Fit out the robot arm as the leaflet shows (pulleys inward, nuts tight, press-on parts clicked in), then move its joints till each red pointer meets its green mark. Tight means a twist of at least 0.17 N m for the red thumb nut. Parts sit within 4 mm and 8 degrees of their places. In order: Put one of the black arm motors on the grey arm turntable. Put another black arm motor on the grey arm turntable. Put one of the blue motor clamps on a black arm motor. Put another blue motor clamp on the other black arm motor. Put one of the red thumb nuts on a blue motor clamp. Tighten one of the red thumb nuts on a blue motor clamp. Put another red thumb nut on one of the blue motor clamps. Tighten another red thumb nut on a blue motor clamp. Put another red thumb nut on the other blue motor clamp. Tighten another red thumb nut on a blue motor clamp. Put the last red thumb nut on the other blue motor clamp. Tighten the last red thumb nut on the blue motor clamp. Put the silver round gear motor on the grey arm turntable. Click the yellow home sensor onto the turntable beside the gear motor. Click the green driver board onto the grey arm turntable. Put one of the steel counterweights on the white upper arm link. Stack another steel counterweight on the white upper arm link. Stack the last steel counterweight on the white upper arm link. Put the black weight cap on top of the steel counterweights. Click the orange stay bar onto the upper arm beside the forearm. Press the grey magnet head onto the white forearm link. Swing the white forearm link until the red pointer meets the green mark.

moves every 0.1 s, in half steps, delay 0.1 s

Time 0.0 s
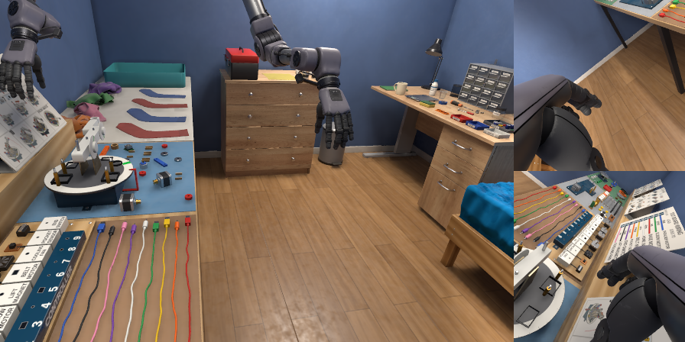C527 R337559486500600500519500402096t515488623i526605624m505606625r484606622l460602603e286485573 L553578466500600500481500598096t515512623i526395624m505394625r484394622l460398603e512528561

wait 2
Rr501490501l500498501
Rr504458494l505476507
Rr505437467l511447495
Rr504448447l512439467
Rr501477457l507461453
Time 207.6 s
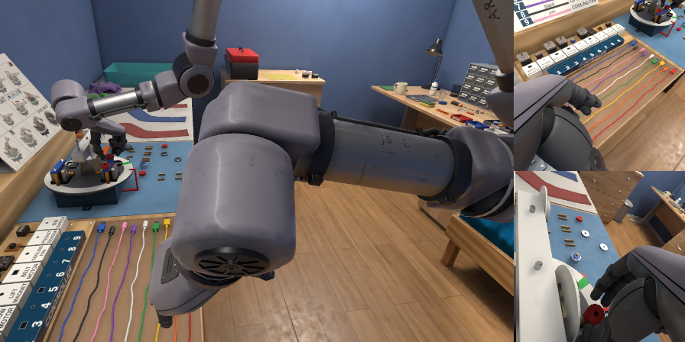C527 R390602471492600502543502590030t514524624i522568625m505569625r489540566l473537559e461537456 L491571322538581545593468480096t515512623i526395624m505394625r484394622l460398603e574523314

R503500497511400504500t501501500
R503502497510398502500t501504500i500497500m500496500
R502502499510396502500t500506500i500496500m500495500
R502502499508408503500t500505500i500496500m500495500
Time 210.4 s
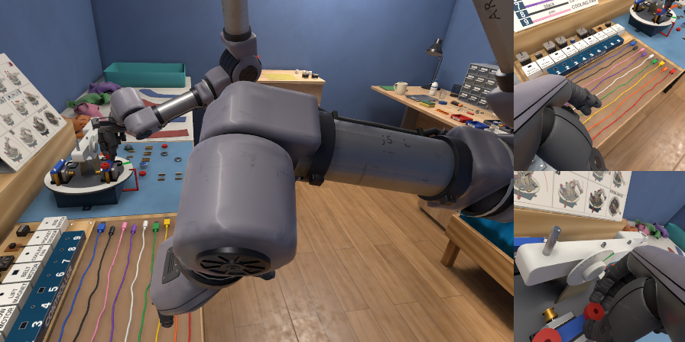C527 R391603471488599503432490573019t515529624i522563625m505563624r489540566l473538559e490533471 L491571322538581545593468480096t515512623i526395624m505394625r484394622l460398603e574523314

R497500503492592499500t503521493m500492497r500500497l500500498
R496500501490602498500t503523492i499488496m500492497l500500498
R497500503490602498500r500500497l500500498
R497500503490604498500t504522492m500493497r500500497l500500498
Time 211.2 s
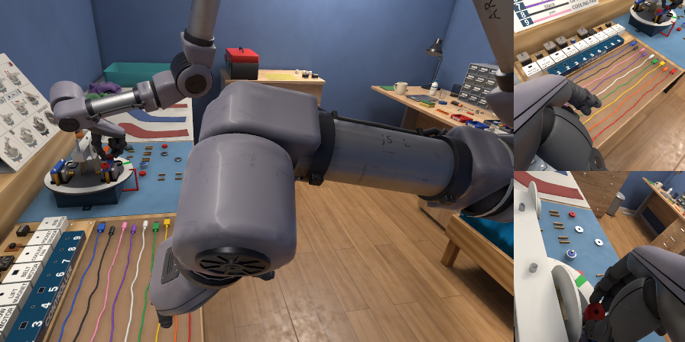C527 R391603471491600502557503582017t513529624i522562624m505561624r488541559l473538553e460537455 L491571322538581545593468481096t515512623i526395624m505394625r484394622l460398603e574523314

R498494501502478499500i500501500
R500496500506434500500t501500500i500501500m500500499
R500498500508410501500t500499500i500501500m500501500
R502500499511402501500t500497500i500504500m500504500
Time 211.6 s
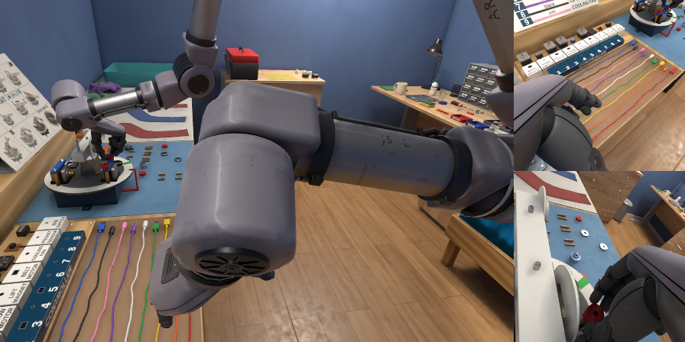C527 R391602471492600502551503586020t513528624i522563625m505562624r489540561l473538555e461537456 L491571322538581545593468481096t515512623i526395624m505394625r484394622l460398603e574523314

R502502499511400504500t501499500i500502501m500504501r500500502l500500502
R502502499510400502500t502506500i500498501r500500505l500500505
R502502499510400502500t502506500m500502501r500500505
R502502499508406503500t501503500i500499500m500500501l500500503
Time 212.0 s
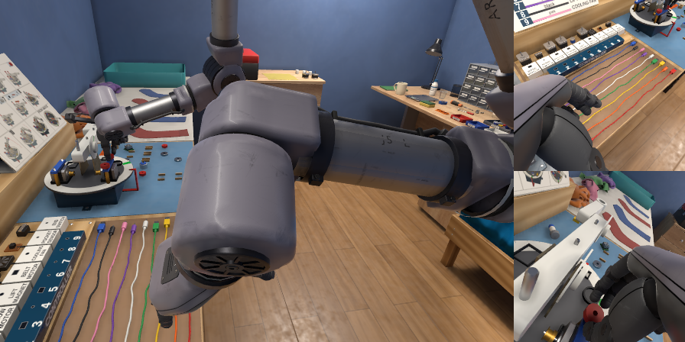C527 R391602471490599503468494595022t514528625i522565626m505567625r489540564l473538558e480537461 L491571322538581545593468480096t515512623i526395624m505394625r484394622l460398603e574523314

R503504500507420505500t501511497i500496498m500495499r500500499l500500499
R503506503503466503500t501519493i499492496m500490496r500500497l500500497
R500504503496524501500t502523491i499490496m500489495
R498502504492568499500i499490497m500492497r500500497l500500498
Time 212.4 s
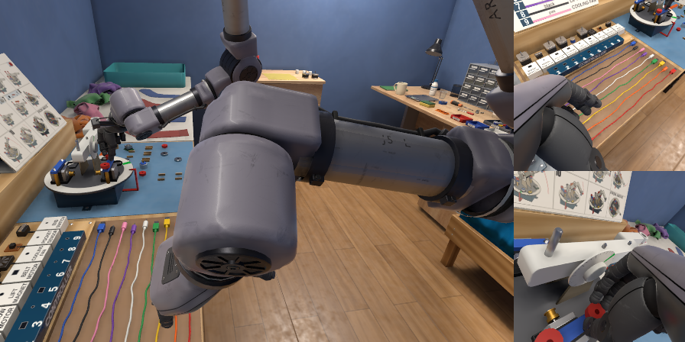C527 R391603470487599502434490575016t516532624i522562624m505563624r489540564l473538557e490533471 L491571322538581545593468481096t515512623i526395624m505394625r484394622l460398603e574523314

R498502504490592498500t502522492i499489497m500491497r500500497l500500498
R500502506490602498500t502523492l500500498
R501500504490604498500r500500497l500500498
R501502504490604498500
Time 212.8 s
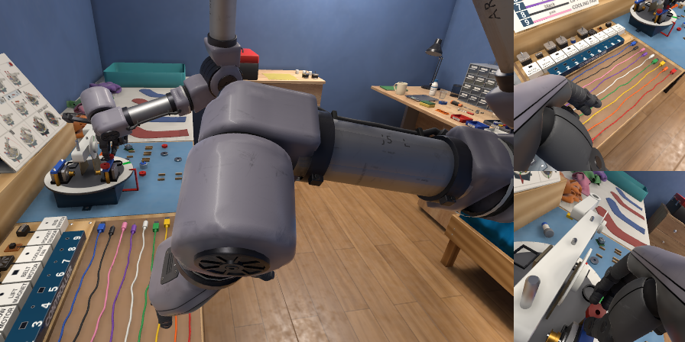C527 R390603471489599502495497600015t515532624i522561624m505563624r489540560l473538555e478538460 L491571321538581545593468481096t515512623i526395624m505394625r484394622l460398603e574523314

R501502504489604496500t502520493i499492498m500493498r500501498l500501498
R503500503490596498500t501510497i500497499m500497499r500501500l500500499
R504500502492582497500t501500500i500501500m500500501r500500501l500500501
R503502500495556497500t501500500m500501500
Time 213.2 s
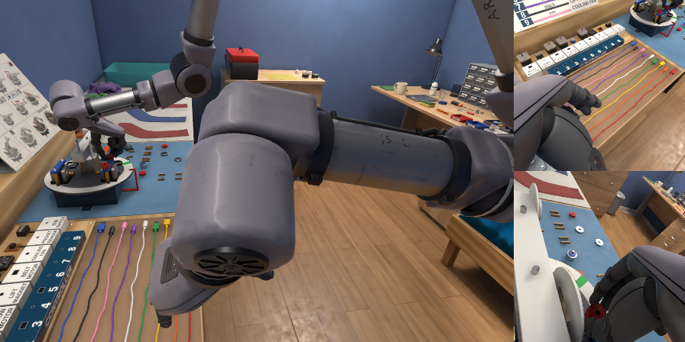C527 R390603471491600502564504577016t515531624i522561625m505563624r488541558l473538553e459537456 L491571322538581545593468481096t515512623i526395624m505394625r484394622l460398603e574523314

R503502500497522497500t500500499i500501500r500499501
R502500499i500501500m500501499
Rt500500499i500502500m500502500
Rt500498500i500504500m500504500
